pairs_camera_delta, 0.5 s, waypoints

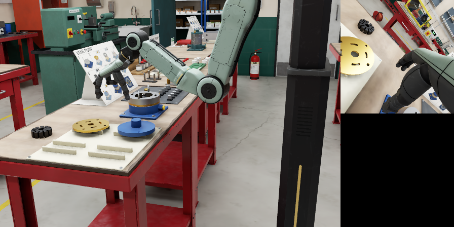R -236 -77 1520, 5 88 48, -96 -9 27, 105, tips 20 -6 149, 31 118 150, 8 118 150, -13 48 80. Base. Camera 490, -2 -95 -30

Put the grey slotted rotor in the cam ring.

position x=-165 y=+64 z=-74 rotation rx=-6.9 ry=-1.4 rz=+0.7 grip=-1 index index_x=+0 index_y=+0 index_z=+0 middle middle_x=+0 middle_y=+0 middle_z=+0 ring ring_x=+0 ring_y=+0 ring_z=+0
